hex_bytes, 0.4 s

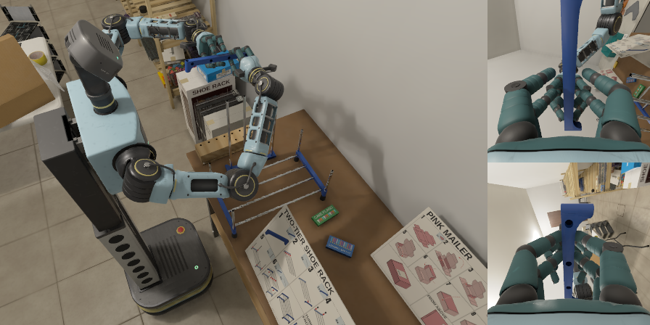R -31 723 984, -47 12 87, -8 98 -18, 11, tips 18 -14 131, 19 14 131, -19 13 131, -19 -14 130. L -92 713 966, 47 -11 -88, -10 98 -18, 36, tips 19 26 131, 19 -26 131, -19 -26 131, -19 26 131. Base. Camera 1273, -1 81 59, 100 1 0

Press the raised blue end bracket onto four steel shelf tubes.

800800800800800800FF28008008008008008008008008008008008008087FC809800800800ACD800800800800800800800800800800800800800800800
